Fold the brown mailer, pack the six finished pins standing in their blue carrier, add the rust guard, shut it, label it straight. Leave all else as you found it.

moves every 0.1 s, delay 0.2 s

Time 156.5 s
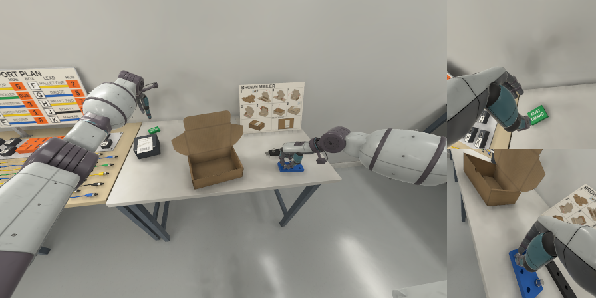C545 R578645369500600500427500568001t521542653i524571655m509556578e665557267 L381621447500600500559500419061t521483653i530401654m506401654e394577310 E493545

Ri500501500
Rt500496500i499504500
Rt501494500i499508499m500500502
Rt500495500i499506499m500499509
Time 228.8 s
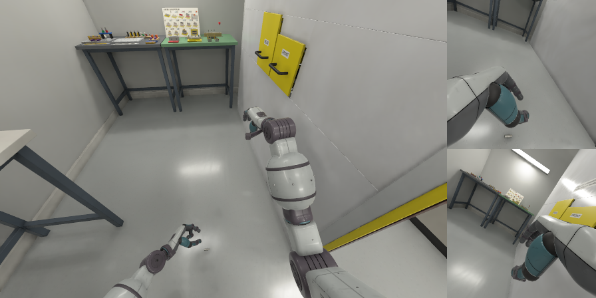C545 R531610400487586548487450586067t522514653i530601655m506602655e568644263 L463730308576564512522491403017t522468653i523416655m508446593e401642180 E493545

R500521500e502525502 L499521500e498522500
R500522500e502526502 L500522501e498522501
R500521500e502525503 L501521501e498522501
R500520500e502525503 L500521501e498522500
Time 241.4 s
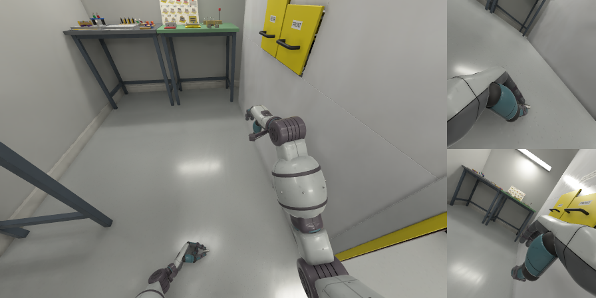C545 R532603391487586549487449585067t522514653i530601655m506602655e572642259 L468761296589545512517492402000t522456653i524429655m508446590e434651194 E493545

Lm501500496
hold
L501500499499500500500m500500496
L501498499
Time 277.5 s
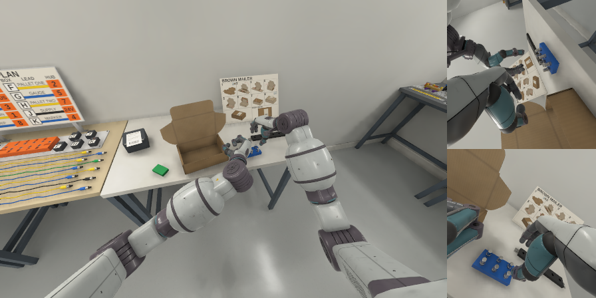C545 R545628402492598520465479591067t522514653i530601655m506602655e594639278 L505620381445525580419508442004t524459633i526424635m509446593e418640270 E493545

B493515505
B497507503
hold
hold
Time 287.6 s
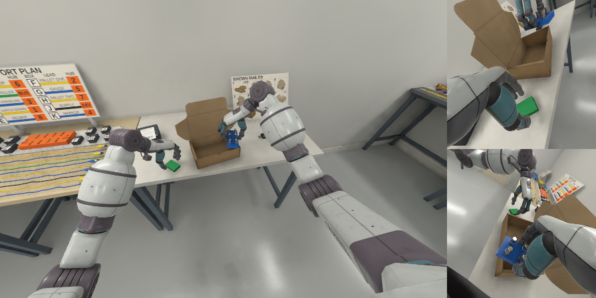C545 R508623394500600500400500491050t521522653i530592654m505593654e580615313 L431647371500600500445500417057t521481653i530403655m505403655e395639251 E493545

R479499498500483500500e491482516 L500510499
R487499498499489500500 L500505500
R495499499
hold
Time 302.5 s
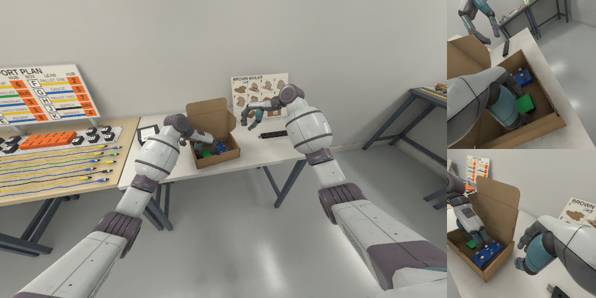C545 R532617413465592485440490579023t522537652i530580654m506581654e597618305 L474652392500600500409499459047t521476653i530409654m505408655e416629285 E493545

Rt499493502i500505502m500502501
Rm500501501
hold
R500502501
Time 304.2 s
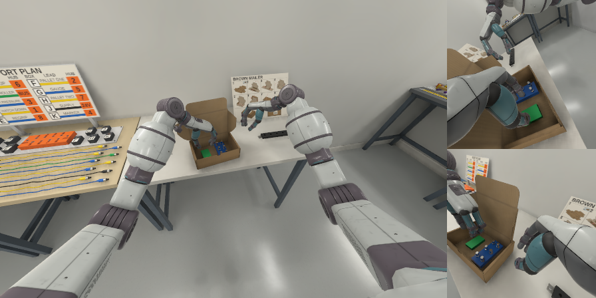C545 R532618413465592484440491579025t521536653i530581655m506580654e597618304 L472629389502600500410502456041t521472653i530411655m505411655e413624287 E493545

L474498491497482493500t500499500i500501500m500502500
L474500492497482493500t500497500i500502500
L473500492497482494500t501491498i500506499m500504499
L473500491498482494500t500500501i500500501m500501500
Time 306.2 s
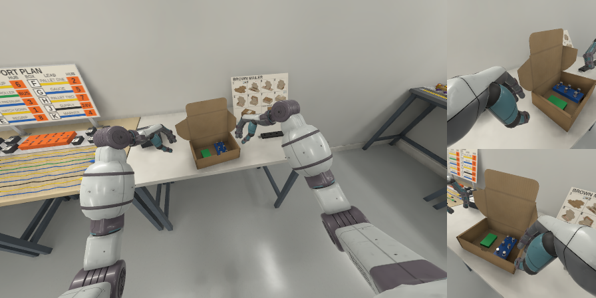C545 R518624390465593486458498591025t521536653i530581655m506580655e598632288 L433626383545588517498520402037t522471653i530414655m505413655e412646254 E493545

R479525488 L496503513503494494500
R488527494 L496502512503493495500
R493529497 L496503512503493495500
R494527498 L497504511503494495500e505503498
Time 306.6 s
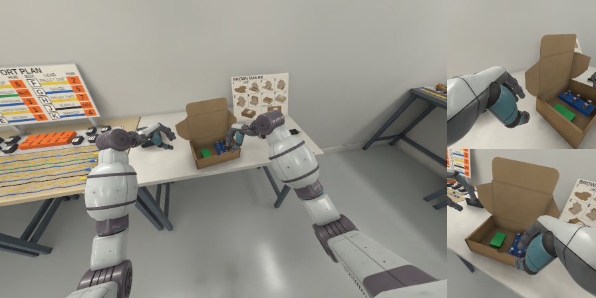C545 R508633385465593487464500593025t521536653i530581655m506580655e593637283 L431627388550583525508524403037t522471653i530414655m505413655e417647254 E493545

R496518498 L497502507502496497500e499501498
hold
L500499500
Rt500502500i500498500m500498500
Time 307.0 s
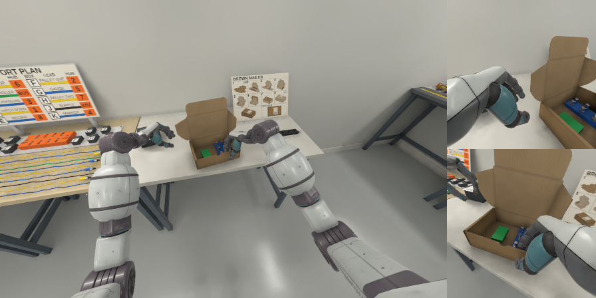C545 R507640384465593487464500593025t521536653i530581655m506580655e592639280 L430627391552580530515526404037t522471653i530414655m505413655e418648253 E493545

Rt500505500i500494500m500495500
Rt500505500m500495500
Rt500505500i500494500m500495500
Rt500504500i500494500m500495500
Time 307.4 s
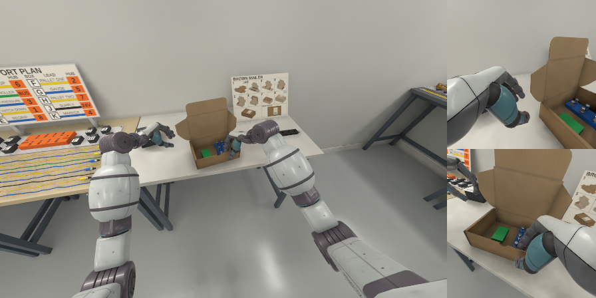C545 R507640384465593487464500593016t521539653i530576655m506576655e592639280 L430627391552580530515526405037t522471653i530414655m505413655e418648253 E493545

Rt500504500i500494500m500495500
Rt500504500i500494500m500495500
Rt500504500i500494500m500495500
Rt500504500i500499499m500495500
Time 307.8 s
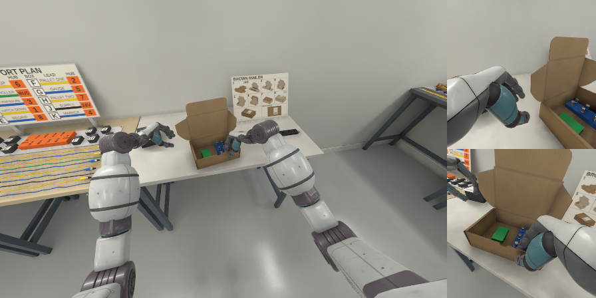C545 R507640384465593487464499593005t522544653i530570655m506570655e592639280 L430627391552580530515526405037t522471653i530414655m505413655e418648253 E493545

Rt500504500i500500499m500500499
Rt500506498i500493498m500498499
Rt502517494i499485495m500494497
Rt503526488i499478491m501490495
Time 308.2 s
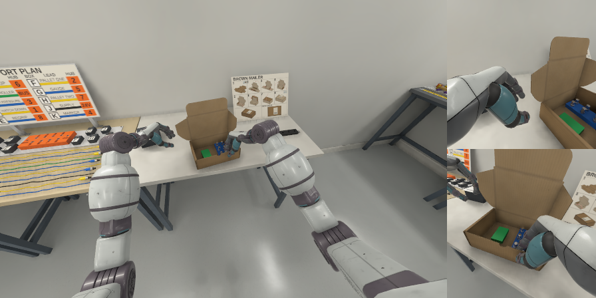C545 R507640384465593487464500593000t522547653i530568655m506568654e592639280 L430627391552580530515526405037t522471653i530414655m505413655e418648253 E493545

Rt503529487i499478490m501490495
Rt503530487
hold
R500501500i502479491
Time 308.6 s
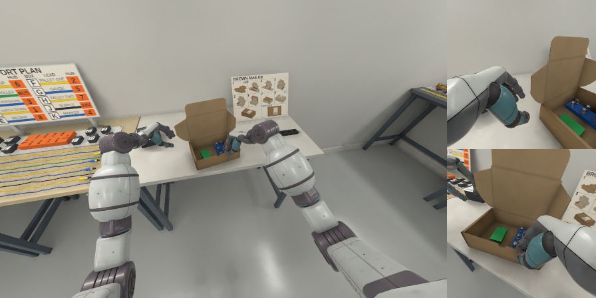C545 R507640384465593487464499593000t520548653i527565654m506566654e592639280 L430627391552580530515526405037t522471653i530414655m505413655e418648253 E493545

R501506501
R501510500
R500511500
hold
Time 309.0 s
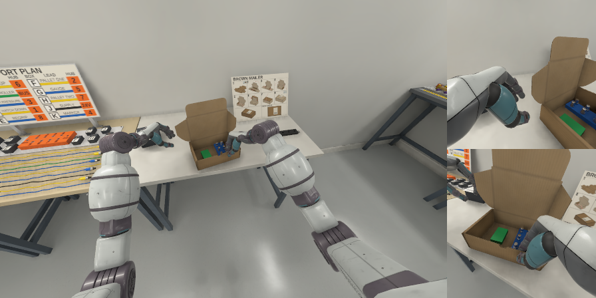C545 R507641384465593487464499593000t520548653i526565654m506566654e592640280 L430627392552580530515526405037t522471653i530414655m505413655e418648253 E493545

hold
hold
hold
hold
L500500503
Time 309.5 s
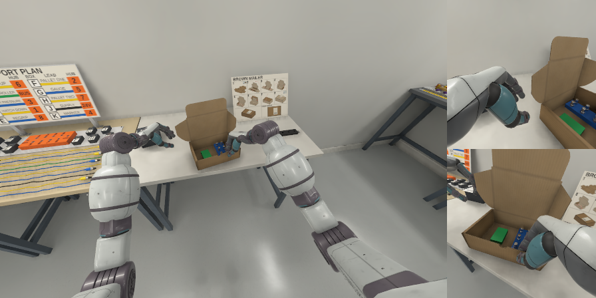C545 R507641384464593488464499593000t520548653i526564654m506566653e592640280 L430627392552580530515526405037t522471653i530414655m505413655e418648253 E493545

L500499504
hold
hold
hold
L515502504500492500500e503503494
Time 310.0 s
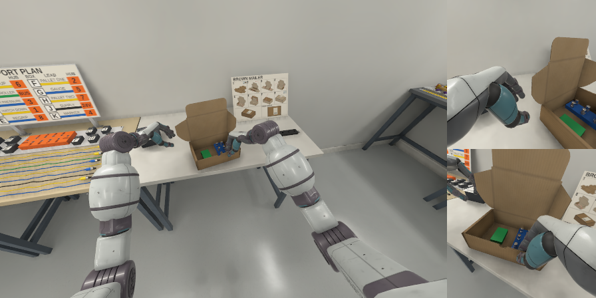C545 R507641384465593488464499593000t520548653i526564654m506566653e592640280 L430627392552580530515526405037t522471653i530414655m505413655e418648254 E493545

L530503504500486500500e505506489
L536502494500488500500e503508483
L531499483500494500500e502508480
L528500478e494505479
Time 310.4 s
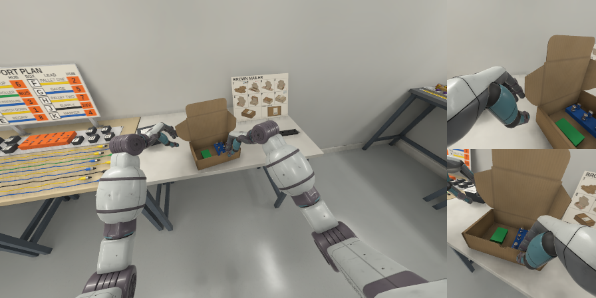C545 R506640384464593488464499593000t520548653i526564654m506566653e592640280 L439627392548580536528526407037t522471653i530414655m505413655e419650250 E493545

L531500481e495504484
L535501491e505504494
L538500502i501503499e506500505
L536500515e500494516
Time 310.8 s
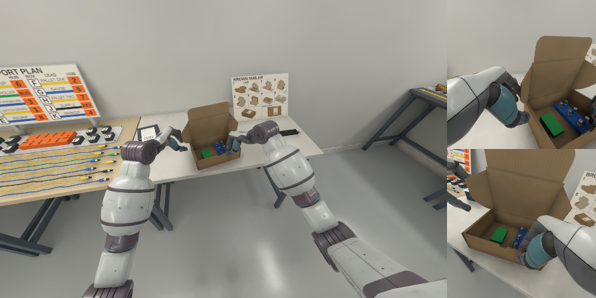C545 R507640385465593488464499593000t520548653i526564654m506566653e593640280 L451627385547580538530526408038t522471653i529411655m505413655e419652244 E493545

L528500520e500493519
L505498505e495497506
L483493485e482500488
L463486483500504500500i501498500e464493488
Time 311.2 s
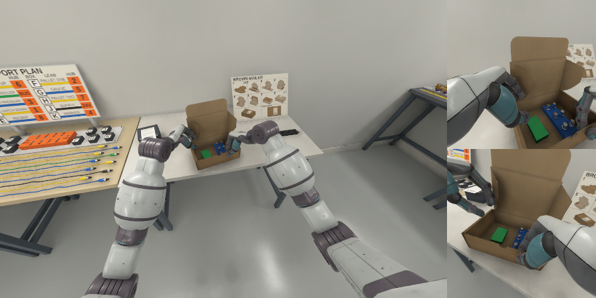C545 R506641384464593488464499593000t520548653i526564654m506565653e592640280 L461627389547580537529525408036t522471653i530415654m505413655e419650249 E493545

L457481496500509500500
L461481516500514500500i500498501
L472483530500517499500
L480482537500519499500i499500500
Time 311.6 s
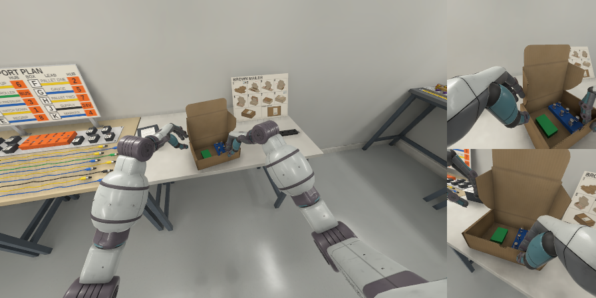C545 R507641385465593488464499593000t520548653i526565654m506566653e592640280 L447620386550580532519526405037t522471653i531413654m505413655e403645249 E493545

L485479535499517500500t500498500i499503500m500503500
L492468522496507503500t500495500i500506500m500506500
L499457506493495506500t500495500
L505449495492488509500t500499500i500502500m500501500
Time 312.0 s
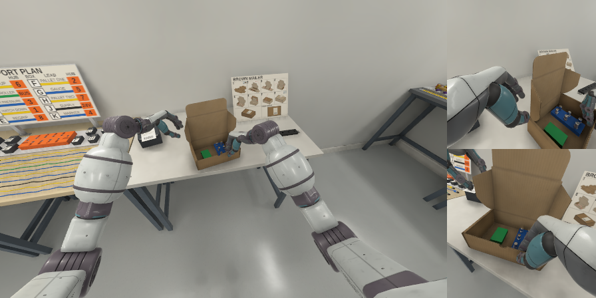C545 R507641384465593488464499593000t520548653i526564654m506566653e592640280 L441613397556581520499525403035t522470653i530414655m505415655e394634261 E493545

L507447490491486510500t500493499i500505499m500503499
L507446490491486510500t500499500i500501500m500501500
L506450490491487509500t500498499i500503499m500502499
L504467494494492506500t500501500i500499500m500499500
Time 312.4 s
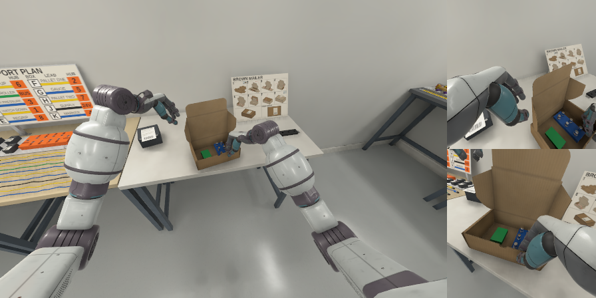C545 R507641385465593488464499593000t520548653i526564654m506566653e592640280 L442590394541589518515513402023t522463653i530421654m505420654e390620278 E493545

L502487499497497503500
hold
hold
hold
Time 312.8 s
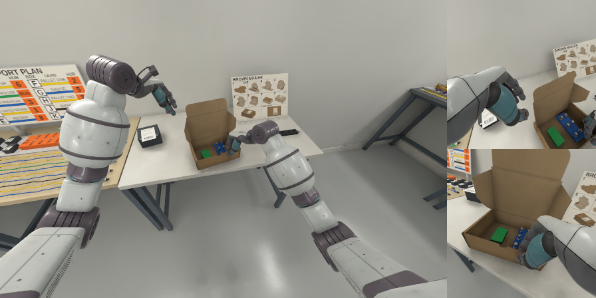C545 R507641385465593488464499593000t520548653i526564654m506566653e592640280 L443581392535592516522509403024t522464653i530420654m505419654e391614285 E493545

hold
L500502502
L500503502
hold
hold
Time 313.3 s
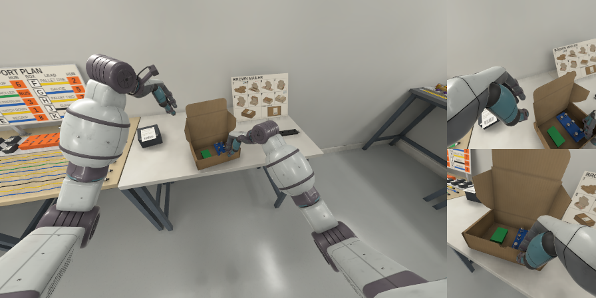C545 R507641385465593488464499593000t520548653i526564654m506566653e592640280 L443582392535592516522509403025t522464653i530420654m505419654e391614285 E493545

L501501501
hold
L510498509500498500500
L528493522500495500500
L543488532499492500500
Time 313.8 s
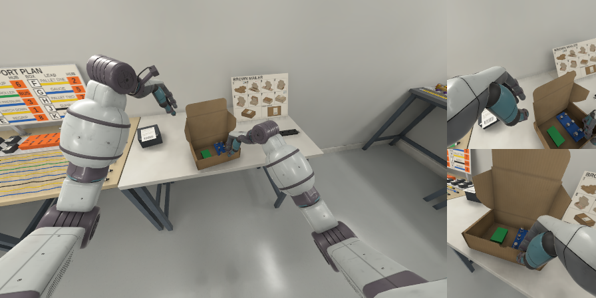C545 R507641385465593488464499593000t520548653i526564654m506566653e592640280 L443582392535592516522509403025t522464653i530420654m505419654e392614286 E493545

L549487535499490500500
L544493531500491501500
L535505525500493501500
L522519517500495500500
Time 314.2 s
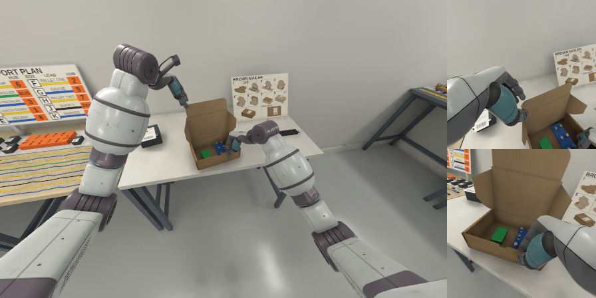C545 R506641384465593488464499593000t520548653i526564654m506566653e592640280 L457577402534592519532507405025t522464653i530420654m505419654e403609297 E493545

L510529509
L502527504
L499515501
hold
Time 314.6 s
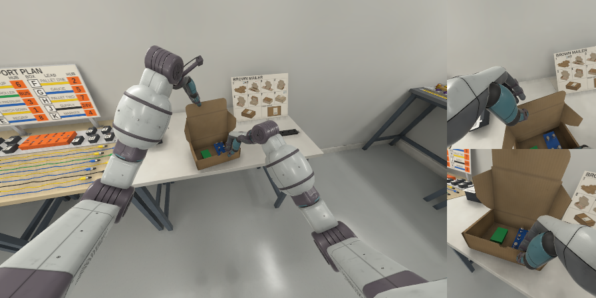C545 R506641385465593488464499593000t520548653i526564654m506566653e592640280 L467583409532592521538507408025t522464653i530420654m505419654e412610301 E493545

hold
L500502502
hold
hold
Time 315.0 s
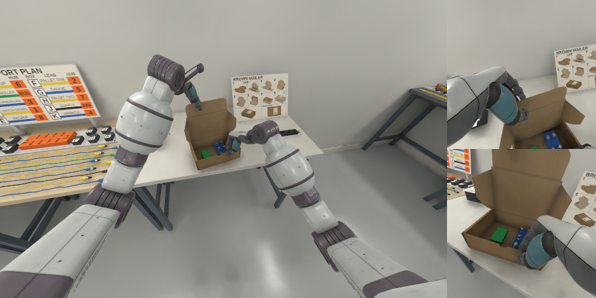C545 R506641385465593488464499593000t520548653i526564654m506566653e592640280 L467586409532592521538508408025t522464653i530420654m505419654e411612299 E493545

L499502502
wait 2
L500502502
hold
Li500501500m500501500
Lt500496500i500504500m500505500
hold
Li500504500m500505500
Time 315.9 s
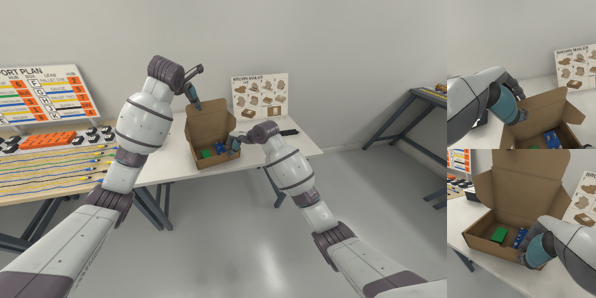C545 R507641385465593488464499593000t520548653i526564654m506566653e592640280 L467586409532592521538508408024t522464653i530420654m505419654e411612299 E493545

Lt500497500i500504500m500505500
Lt500497500i500504500m500505500
Lt499497500i500505500m500505500
Lt499497500i500505500m500505500
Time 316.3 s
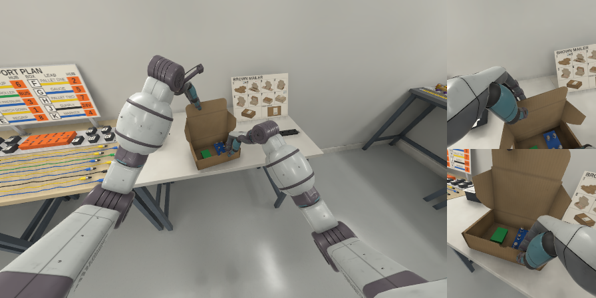C545 R507641385465593488464499593000t520548653i526564654m506566653e592640280 L467586409532592521538508408013t522460653i530426655m505426654e411612299 E493545

Lt500497500i500505500m500505500
Lt500496500i500505500m500505500
Lt500496500i500505500m500504500
Lt500496500
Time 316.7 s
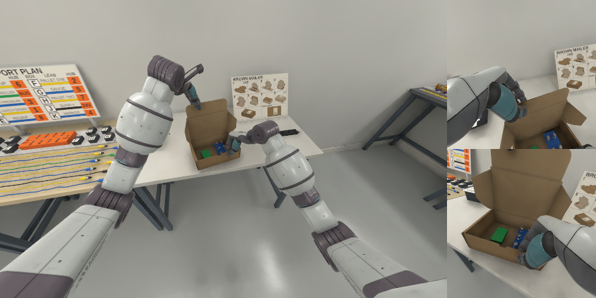C545 R507641385465593488464499593000t520548653i526564654m506566653e592640280 L467586409532592521538508408003t521456653i530432655m505433655e411612299 E493545

Lt500498499i500502499
Lt501492497i499505497m501503498
Lt501487495i499508496m501504497
hold
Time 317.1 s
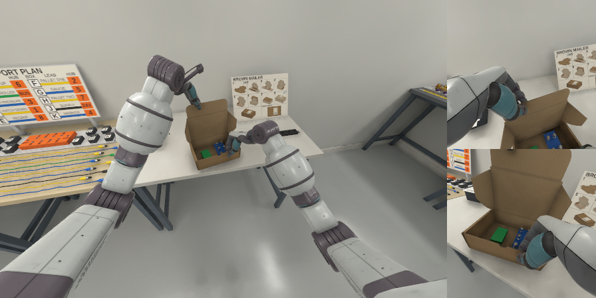C545 R507641385465593488464499593000t520548653i526564654m506566653e592640280 L467586409532592521538508408000t521455653i530434655m505435655e411612299 E493545

L500501500501500501500i500508497m500505498
L502502496507500503500
L504503492514500506500
L505504489518500507500
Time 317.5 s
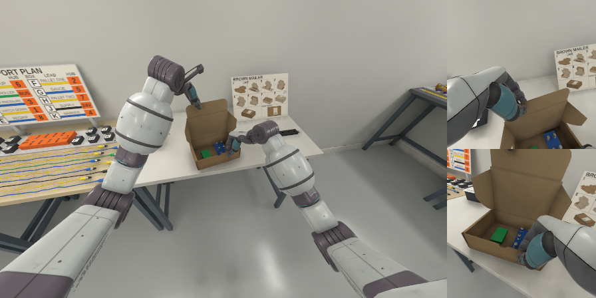C545 R506641384465593488464499593000t520548653i526564654m506566653e592640280 L467586409531592523538510408000t521453652i530435654m506435654e411613298 E493545

L505506488519500507500
L505508488519500508500e486522472
L505509489519500508500e487521471
L505512489519500507500e489522469
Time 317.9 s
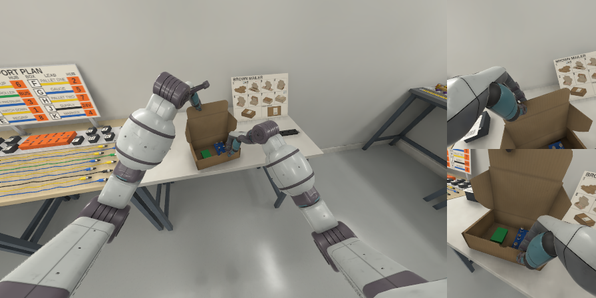C545 R506641385464593488464499593000t520548653i526564654m506566653e592640280 L469587405522586545536536414000t522453652i530434654m506435654e406622288 E493545

L505516489519500507500e492524466
L505520489519500508500t500490497i499511496e494525464
L505523490519499508500e496524463
L505527492518499507500
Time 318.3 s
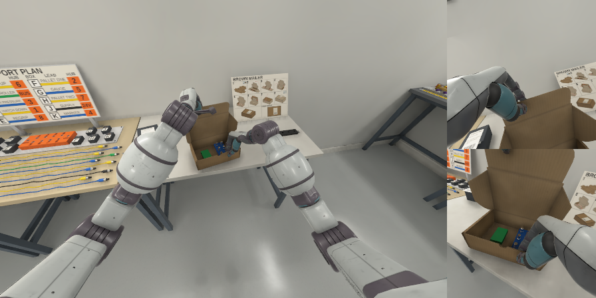C545 R506641385464593488464499593000t520548653i526565654m506566653e592640280 L470588401514575565532558425000t523451652i530432655m506435654e403628279 E493545

L504530494516500507500
L504530496512500506500
L503527499508500504500t499495499i500510497m501505498
L502521501502500501500t500498499i500503499m500502499
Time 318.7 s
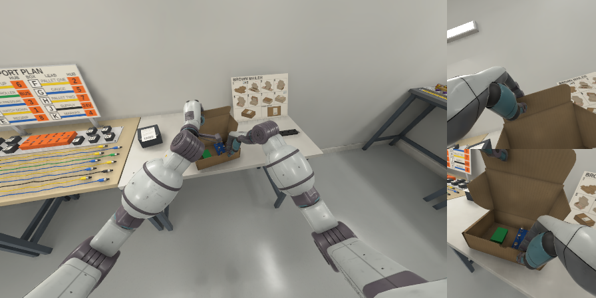C545 R507641385464593488464498593000t520548653i526565654m506566653e592640281 L472594396506555583523580445000t524449651i529430656m505433655e403639262 E493545

L502516502497500499500t500501500i500499500m500500499
L502511501494500498500m500500499
L503508499494500498500t500501500i500502499m500502499
L503507498493500498500i500502499m500502499
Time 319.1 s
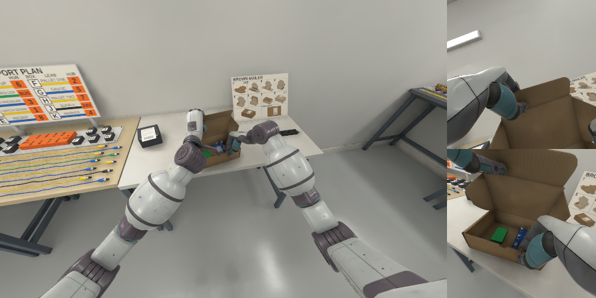C545 R507641384465593488464499593000t520548653i526564654m506566653e592640280 L473599394506554584523582447000t524449651i530427656m505430656e404641259 E493545

L503509499493500497500t500502500i500501499m500501499
L502510500493500497500t500506501i500498499m500498499
L502511500493500497500t499505501i500500499m501500498e498497504
L501510500493500498500t499507501i500498498m501497498e497497505
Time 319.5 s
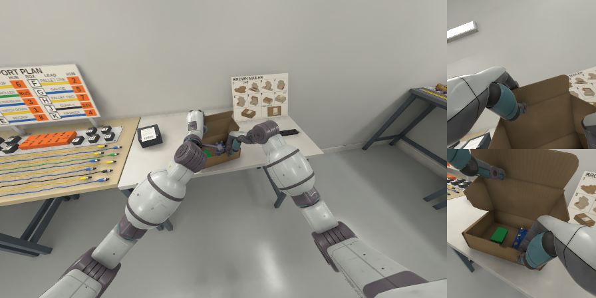C545 R507641385465593488464499593000t520548653i526564654m506566653e592640280 L474601393507559580525577441002t524450651i530425656m505428656e404640260 E493545

L501511500493500498500t499506501i500501498m501499497
L501513501492500497500t498509501i500499498m500496498
L501513501493500497500t498507501i500502498m500498498
L501515501494500498500t499509501i500499499m500496499
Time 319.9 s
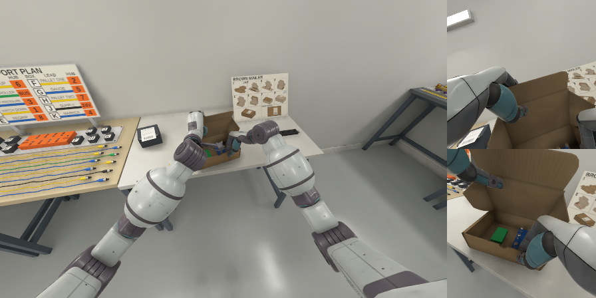C545 R507640384465593488464499593000t520548653i526564654m506566653e592640280 L474604392509565575528571435017t523457652i530419655m506421655e404639261 E493545

L500516502495500499500m500497499
L500518504t500508500i499498499m500495499
L499518505t500509500i499496499m500492499
L500514503t500511500i499493499m501489500
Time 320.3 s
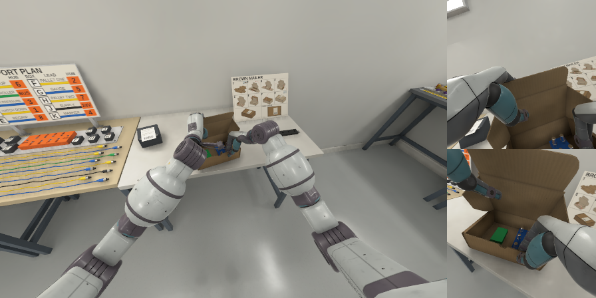C545 R507640384465593488464499593000t520548653i526564654m506566653e592640280 L474608392512571570530564430034t522468653i530413654m506415653e405640261 E493545

Lt500507500i500495499
Lt500503500i500497500m500499501
Lt500499500
L500505505499501499500t500499500i500499501m499502501
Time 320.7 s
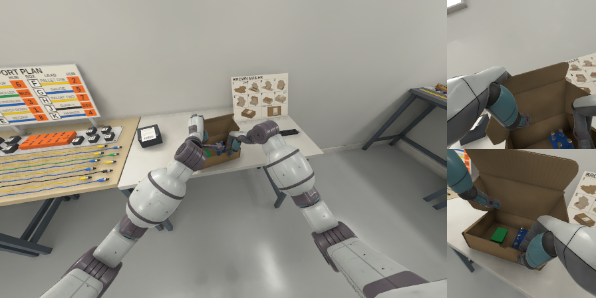C545 R507640385465593488464499593000t520548653i526565654m506566653e592640280 L474611392511571569530564429054t521479653i529405653m507404653e405640260 E493545

L498494508498501499500e496493509
L496482512497500499500t500501500i501500501e496487519
L495473514496500499500i501501500e497484525
L496471513496501498500t500498500i501499500m500501500e498484526
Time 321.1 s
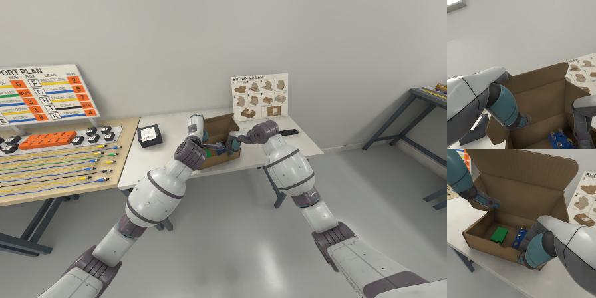C545 R507640385465593488464499593000t520548653i526564654m506566653e592640280 L474609394512572568530563428053t521478653i529404654m506406654e404638264 E493545

L495470513494501498500t500499500i500501500m501500500e500482528
L494470515493500497500t500495500i500503500m500501500e502480530
L494469516492500497500t500491499i499507500m500503500
L495474515492500497500t500499500i500501500m500501500
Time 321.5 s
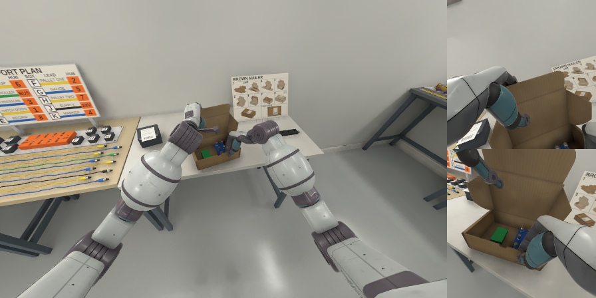C545 R507640384465593488464499593000t520548653i526564654m506566653e592639280 L472597398514577563531557424051t522477653i530404654m506406654e404630275 E493545

L497483510t500501500i500502500m500502500
L499494504
hold
hold
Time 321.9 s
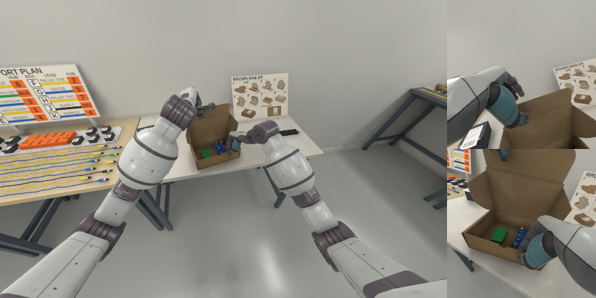C545 R506641384465593488464499593000t520548653i526564654m506566653e592640280 L470588402517581556533549419045t521474653i530408654m506408654e405625283 E493545

L500503500502500501500t500499500i500501500m500501500
L499504498505500502500t500496500i500504500m500504500
L499505496507499503500i500504500m500505500
L499504495508499503500t500496500i500504500m500505500
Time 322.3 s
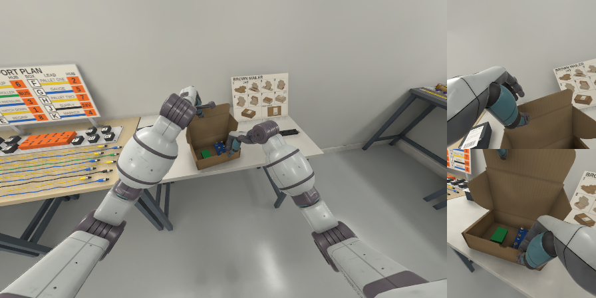C545 R507641384465593488464499593000t520548653i526564654m506566653e592640280 L470587402517580557533550420044t521474653i530409654m506409654e405625283 E493545

L500504495508500503500t500496500i500504500m500504500
L500504496508500503500t500498500i500501500m500501500
L500504496507500503500t501488497i500507498m500504499e494506487
L499505496507500503500t500499500i500502500m500502500e494506487
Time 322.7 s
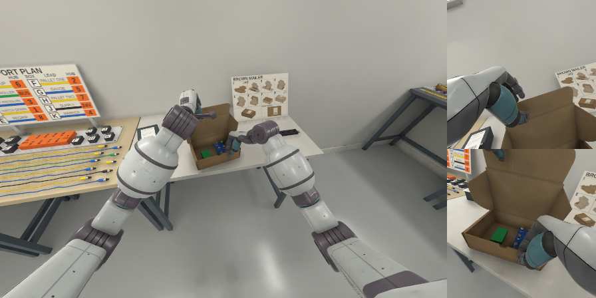C545 R507641384465593488464499593000t520548653i526565654m506566653e592640280 L470588400513574566531560426034t522469653i530415654m506415654e403629277 E493545

L498504496507500503500t499498501i500502501m500504501e495506487
L500505496507500502500t499501501i500501501m500504500e497508487
L500503499505500501500t500497500i500504500m500503500
L500503501t501494498i500505499m500502499
